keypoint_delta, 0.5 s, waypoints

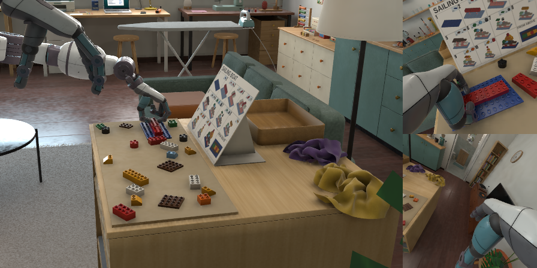R -259 251 952, -1 100 0, 100 1 -1, 119, tips 21 -14 152, 30 130 154, 6 130 155. L -177 703 2030, 1 98 -18, -95 -5 -30, 13, tips 24 -34 134, 27 -79 136, 9 -56 79. Base. Camera 736, 1 35 94, 100 -2 0

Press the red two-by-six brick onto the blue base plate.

R500500501t500500500 L496527504512499503487498495t502480490i503519490m500500500 B500500500
